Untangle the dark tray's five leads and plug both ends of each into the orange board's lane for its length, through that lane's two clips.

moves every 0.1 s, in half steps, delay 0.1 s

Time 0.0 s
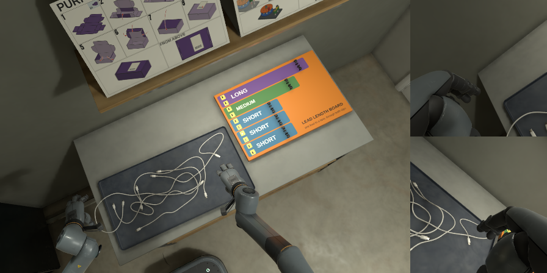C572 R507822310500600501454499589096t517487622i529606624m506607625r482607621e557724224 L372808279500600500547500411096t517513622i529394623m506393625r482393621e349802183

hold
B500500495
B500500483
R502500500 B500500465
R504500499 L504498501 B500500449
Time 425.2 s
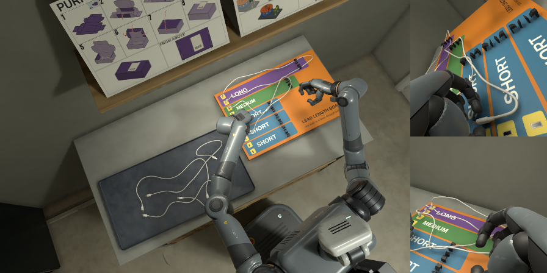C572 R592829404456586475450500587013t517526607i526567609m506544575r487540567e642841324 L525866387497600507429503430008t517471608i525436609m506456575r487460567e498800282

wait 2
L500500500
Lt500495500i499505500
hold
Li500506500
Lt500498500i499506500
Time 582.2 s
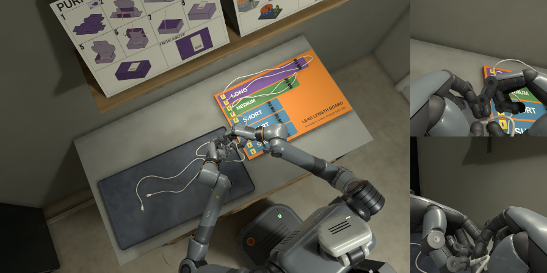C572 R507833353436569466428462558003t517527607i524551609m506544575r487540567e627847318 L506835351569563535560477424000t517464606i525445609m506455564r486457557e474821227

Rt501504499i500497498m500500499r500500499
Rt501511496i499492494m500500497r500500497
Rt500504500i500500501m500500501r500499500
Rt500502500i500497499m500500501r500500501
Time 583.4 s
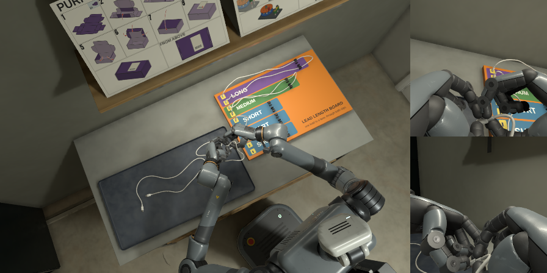C572 R507833353436569466428462558000t517532607i524549609m506544569r487540561e627847318 L506835351569563535560477423000t517464606i525445609m506455564r486457557e474821227

Rt503517492m500500497r500501497 Lt502495500i499510492
Lt501498500i500504498
Rm500500497 Lt500501500i500499500
Rt504518492r500501499 Lt500502500
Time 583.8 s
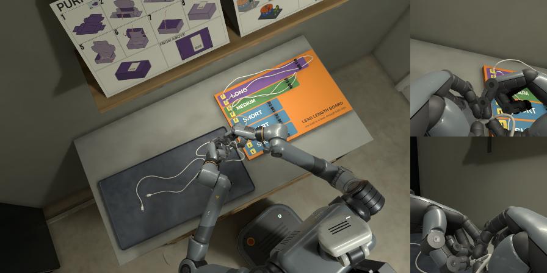C572 R507833354436569466428462558000t516532607i524548609m506544566r487541558e627847318 L506835351569563535560477424000t517464606i525444609m506455564r486457557e474821227

Lt500503500i500498500
Lt500503500i501497500
Rm500501499r500501499 Lt500506501i501492500m500500502r500501502
Lt500504501i501491499m500501505r500501505
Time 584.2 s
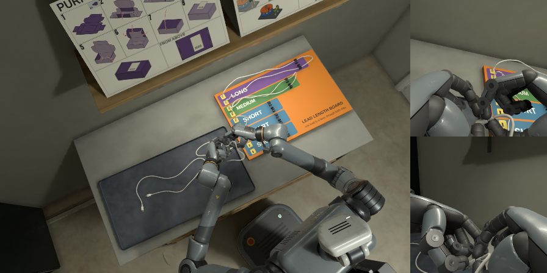C572 R507833353436569466428462558000t517533608i524549609m506544564r487542557e627847318 L506834351569563535560477424002t517467606i525443610m506455564r486457557e474821227

Rt502514493i499487489r500501499 Li501492499m500502507r500501505
Rt501509496i499490493m500500499 Li500498500m500501507r500501505
Ri499491493 Li500501500m500500506r500501505
Lr500501505
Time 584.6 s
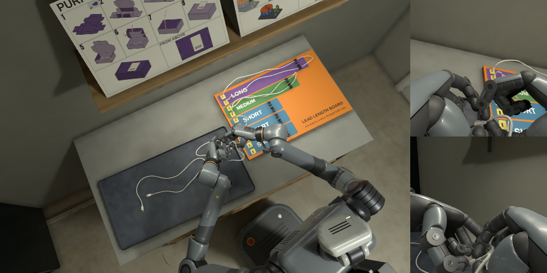C572 R507833353436569466428462558000t517533608i524549610m506545563r486543556e627847318 L506834351569563535560477423009t517471607i526433609m506457570r487459562e474821227

Lt500501500
Lm500500501
hold
Lm500500501
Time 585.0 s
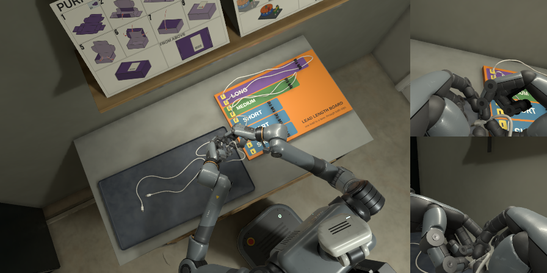C572 R507833353436569466428462558000t516533608i524549609m506545563r486543556e627847318 L506834351569563535560477424009t517472607i526435609m506456574r487460567e474821227

hold
hold
hold
hold
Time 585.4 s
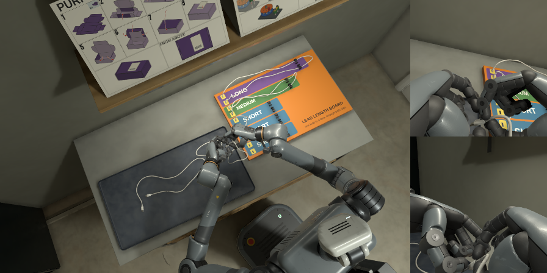C572 R507833353436569466428462558000t515533608i524549609m506545563r486543556e627847318 L506834351569563535560477424009t517472607i526435609m506456575r487460567e474821227

hold
hold
R520498513502498499500 L485486492
R535490527505496495500 L469474484500502500500
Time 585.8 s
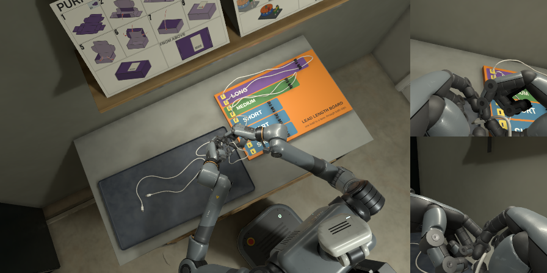C572 R507833354436569466428462558000t515533608i524549609m506545563r486543556e627847318 L505834351569563535560477423009t517472607i526435609m506456575r487460567e474821227

R531456536520490486500 L457478482500506500500
R519420541534482477500 L449494482502510500500
R513396548542478471500t503510496i499490492m500500501 L436522483503518503500
R514386553545476467500t503509496i499490493 L428544485503524503500
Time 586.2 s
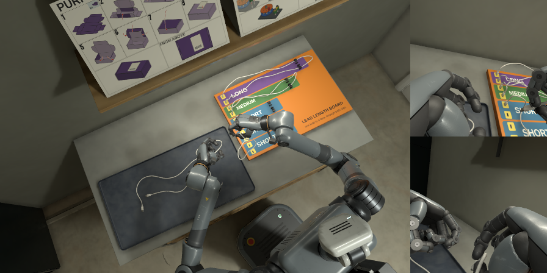C572 R514822362448582474418462543000t515533608i524549609m506545563r486543556e630840331 L495831347570563532556478420009t517472607i526435609m506456575r487460567e471816223

R524384553547474468500e465392603 L429552487503526503500
R535388551549474468500 L435548487503524503500
R546392550549474468500i499491493 L451538488504520501500
R557398553547474466500 L467526492504514501500
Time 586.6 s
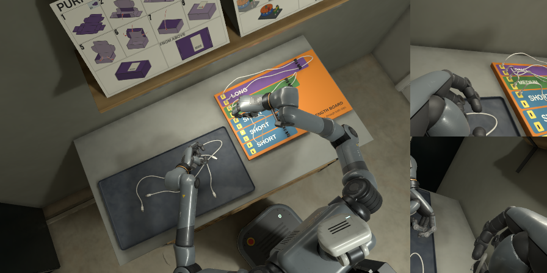C572 R520797375473596499405474514000t515533608i524549609m506545564r486543556e623817354 L481842343574564520540481410009t517472607i526435609m506456575r487460567e470814222

R569414555547476466500 L482514496501508502500
R581436558544478469500i499490493
R593464565532484479500i499491493
R602488573515490489500
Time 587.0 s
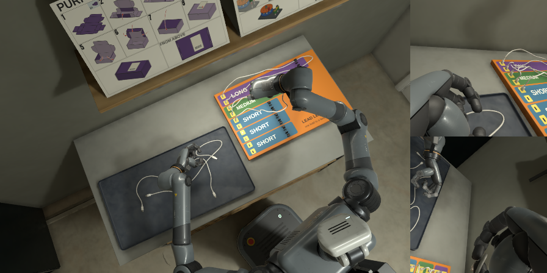C572 R537780388494596529400496491000t515533608i524549609m506545564r486543556e625796362 L477845343575564517536482408009t517472607i526435609m506456575r487460567e470815224

R605514576505496497500
R605532576
R602544573i499490493e555528476
R598550571t503511495i499489491e547528476
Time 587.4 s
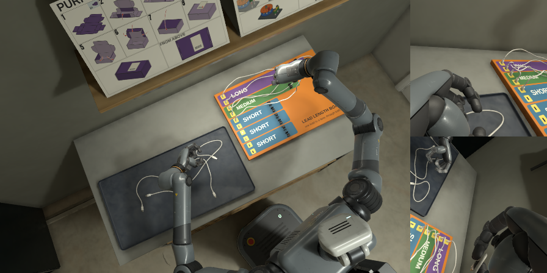C572 R558783403495594533401499488000t515533608i524549609m506545564r486543556e639797359 L478845343575564517536482408009t517472607i526435609m506456575r487460567e470815224

R597556568t503513494i499487490e545526474
R595562566t504514493i499486489e539524474
R593570565t504516492i499485487
R590576562t504515493i499486488
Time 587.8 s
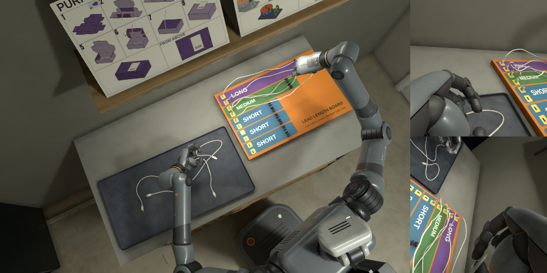C572 R580795418495594533401498488000t515533608i524549609m506545564r486543556e649803353 L477845343575564517536482408009t517472607i526435609m506456575r487460567e470815224

R587580560t504516492i499485487
R583582557t504517491i499483486
R578580551t504516492i499485487
R569572545t504517492i499484487
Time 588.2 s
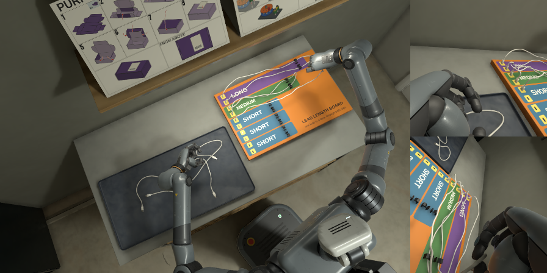C572 R599812431495594533401498488000t515533608i524549609m506545564r486543556e654807349 L477845343575564517536482408009t517472607i526435609m506456575r487460567e470815224

R553556535t504517491i499483486
R535538525
R516518512
R503504503t504514493i499487489m500500499
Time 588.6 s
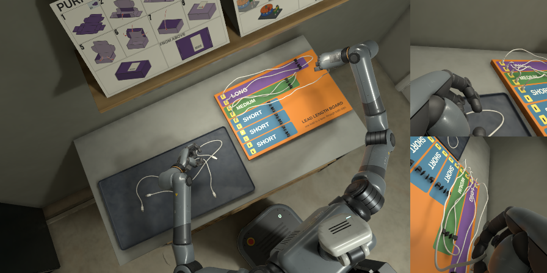C572 R612825439495594533401498489000t515533608i524549610m506545564r486543556e654809348 L478845343575564517536482408009t517472607i526435609m506456575r487460567e470815224

Rt503509496i499491493
R500498498
Rt503508496
hold
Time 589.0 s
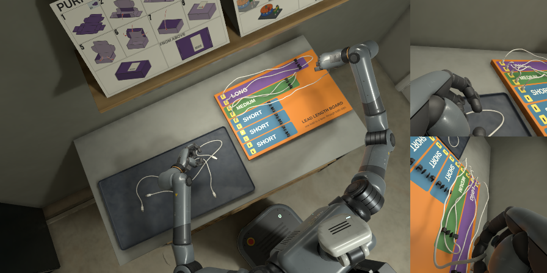C572 R612826439495594533401499489000t516533608i524549610m506545563r486543556e654808348 L477845343575564517536482408009t517472607i526435609m506456575r487460567e470815224

R497502497
R486512480498500500500
R474524461496500499500
R457532440492500498500
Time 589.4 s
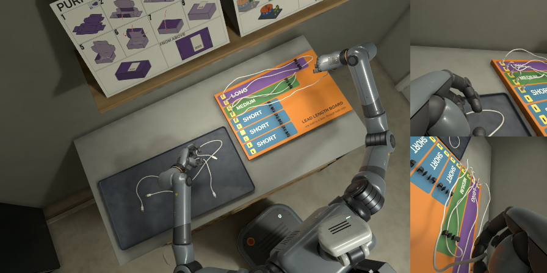C572 R610828436496595532401499489000t516533608i524549609m506545563r486543556e655810347 L477845343575564517536482408009t517472607i526435609m506456575r487460567e470815224

R437538426488498499500t503510496m500500501
R420530423486498499500t503511495i499489491
R404520428486500499500t503513494i499487490
R392510433486500499500t504515493i499486488
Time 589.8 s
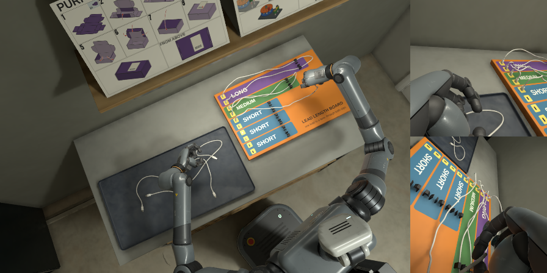C572 R595835421497597524401500488000t516533608i524549609m506545563r486543556e656818341 L478845343575564517536482408009t517472607i526435609m506456575r487460567e470815224

R390504437486498499500t504516492i499485487
R389504439486498499500t504515493i499486488
R391506439488500499500t504516492i499485487
R396510445488500499500t503512495i499488491m500500499
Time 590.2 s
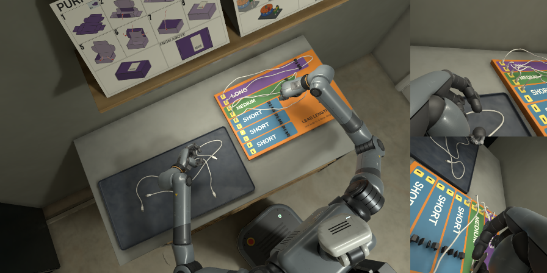C572 R571837407498599514401500488000t516533608i524549609m506545564r486543556e649821343 L478845343575564517536482408009t517472607i526435609m506456575r487460567e470815224

R403512448490500500500t503508496i500491493
R408516454492500500500
R410520456492498500500
R411522458492498500500
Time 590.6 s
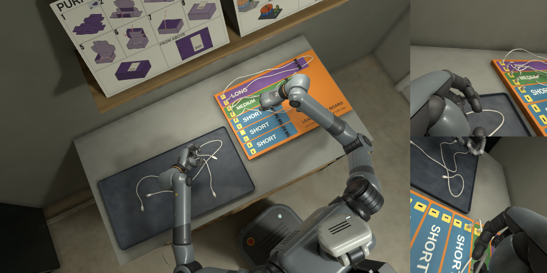C572 R550840396500600506401500488000t516533607i524548609m506545563r486543556e638823346 L478845343575564517536482408009t517472607i526435609m506456575r487460567e470815224

R411524458494500501500t503510496i499490493m500500501
R415526461494500501500i499490492
R422528465494500501500t503512495i499488491
R440532476t503514494i499487490
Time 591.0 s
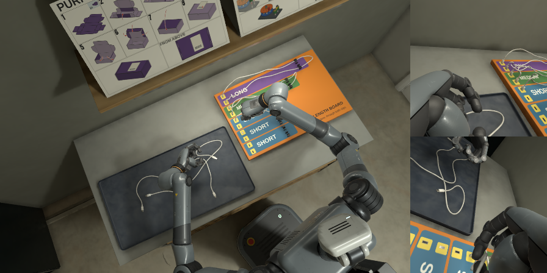C572 R530846387500600500401500487000t516533607i524548609m506545563r486543556e626825348 L477845343575564517536482408009t517472607i526435609m506456575r487460567e470815224

R460538486498500501500t504515493i499486488
R476542496i499486489
R485546503t503510496i499490492m500500499
R490544506t503508496i500491493
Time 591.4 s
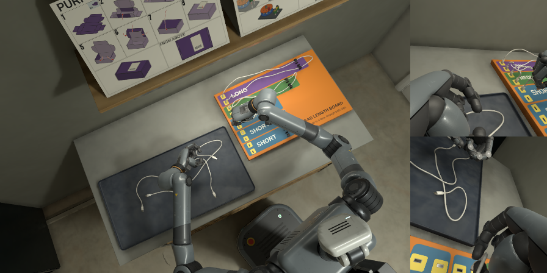C572 R522854384500600498401500487000t516533608i524549610m506545564r486543556e619827346 L477845343575564517536482408009t517472607i526435609m506456575r487460567e470815224

R493538504
R497522503
hold
hold
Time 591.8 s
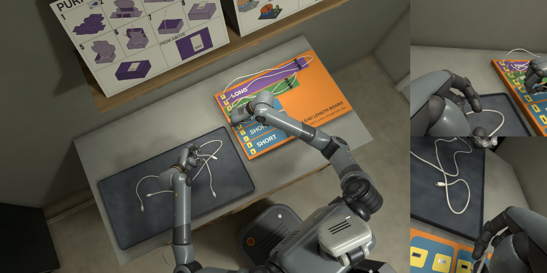C572 R521861385500600498401500487000t516533607i524548609m506545563r486543556e618829345 L477845343575564517536482408009t517472607i526435609m506456575r487460567e470815224

hold
hold
R500500498494494501500
R501502496487486501500
R499504494485482501500
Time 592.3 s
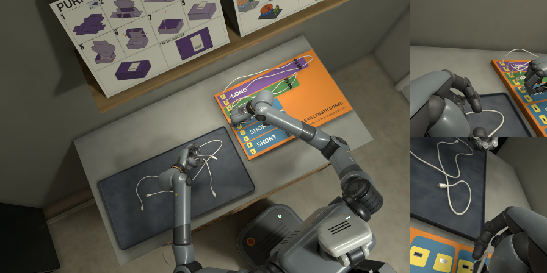C572 R521861385499600495401499484000t516533607i524548609m506545563r486543556e617828345 L478845343575564517536482408009t517472607i526435609m506456575r487460567e470815224

R499504494484480500500
R499506494485484501500
R499506496492492500500
R500506498496496501500t503510496i499490492m500500501r500500501
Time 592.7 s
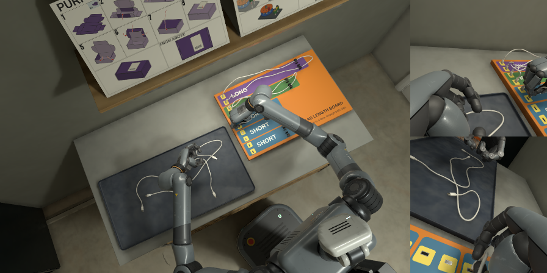C572 R521862383500599485404495472000t516533607i524548609m506545563r486543555e613826347 L478845343575564517536482408009t517472607i526435609m506456575r487460567e470815224

Rt503512495i499488491
R500504500t503514494i499487490 L500500500
Rt504515493i499486488
Rt504518491i499484486
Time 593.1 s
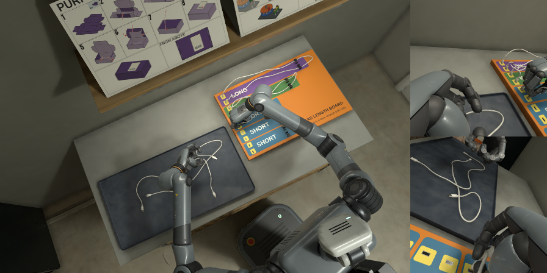C572 R521862383499599484404494471000t515533608i524549609m506545564r486543555e613826347 L478844342575564517536482408009t517472607i526435609m506456575r487460567e470815224

R503504503
R507504504
R509506504
R509506504
hold
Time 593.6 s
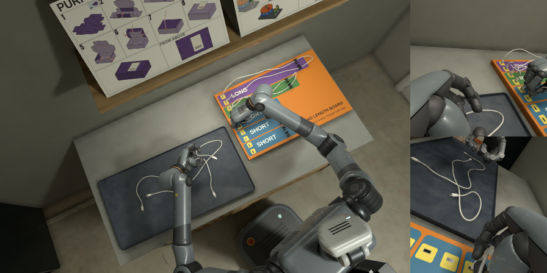C572 R522862384499599484404494471000t515533608i524549609m506545564r486543555e613826347 L478844342575564517536482408009t517472607i526435609m506456575r487460567e470815224

hold
hold
R497504495508502502500
R496502493515502506500
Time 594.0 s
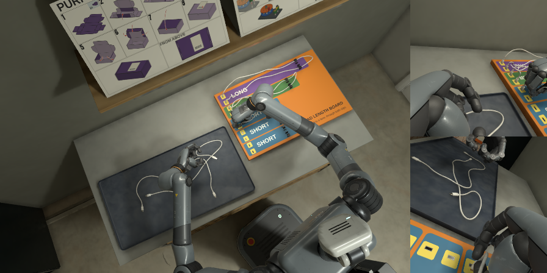C572 R522862384499599484404494471000t515533608i524549609m506545564r486543556e614826347 L478844342575564517536482408009t517472607i526435609m506456575r487460567e470815223

R496502491517500508500
R496502493513500507500
R497504495507500504500t504516492i499485487
R499506498t503511495i499489491m500500499
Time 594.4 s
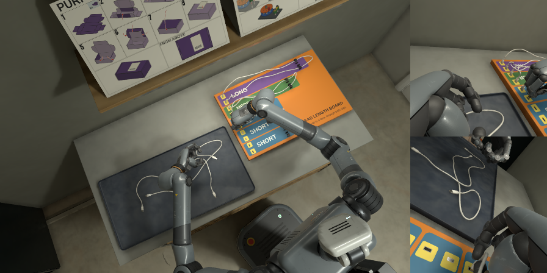C572 R521862383494600495405493471000t515533608i524549609m506545564r486543556e618829345 L478845342575564517536482408009t517472607i526435609m506456575r487460567e470815224

R500508500t503508496i499491493
R500508500
Rt503509496
Rt503511495i499489491
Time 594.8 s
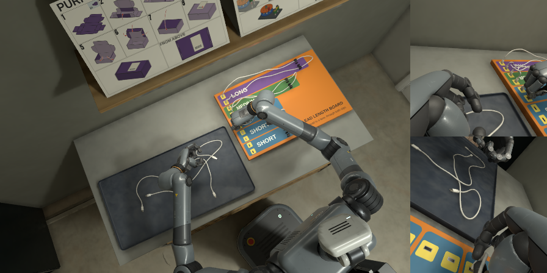C572 R521863383493600496405493471000t516533607i524549609m506545563r486543556e618829345 L478844342575564517536482408009t517472607i526435609m506456575r487460567e470815224

Rt503513494i499488490m500500501
Rt504515494i499486489
Rt504517492i499484487
R502506499t504518491i499484486
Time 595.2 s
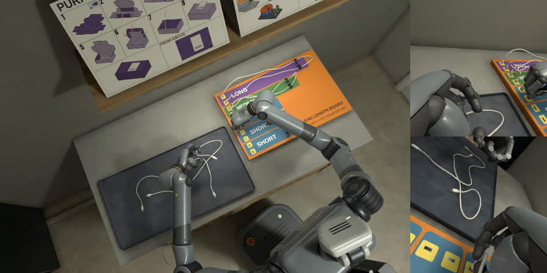C572 R521863383493600497405493471000t516533608i524549609m506545563r486543556e618829345 L478844342575564517536482408009t517472607i526435609m506456575r487460567e470815224

R503506497
hold
hold
R500504502502500500500
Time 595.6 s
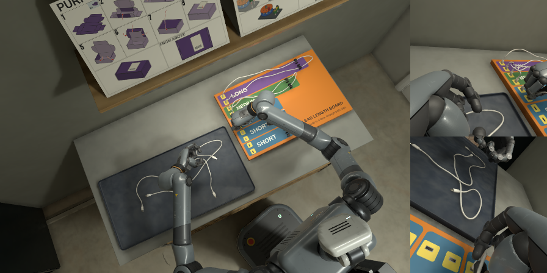C572 R521864383493600497405492471000t515533608i524549609m506545564r486543556e618829344 L478845342575564517536482408009t517472607i526435609m506456575r487460567e470815224

R499502504506500501500
R499502504507500504500
R499502506509500504500
R499502506507500504500t505516492i499485487
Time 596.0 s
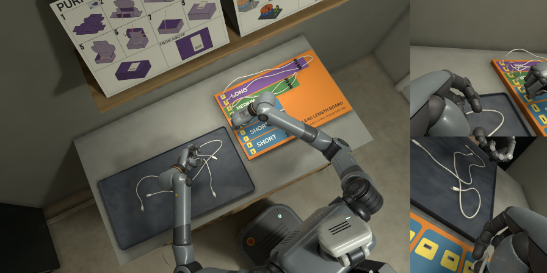C572 R521863383491600501405492470000t515533607i524549610m506545564r486543556e619830344 L478845342575564517536482408009t517472607i526435609m506456575r487460567e470815224

R497502505505500503500i499484487
R499502506504500501500t505517491i499483486
R499502504502500500500
hold
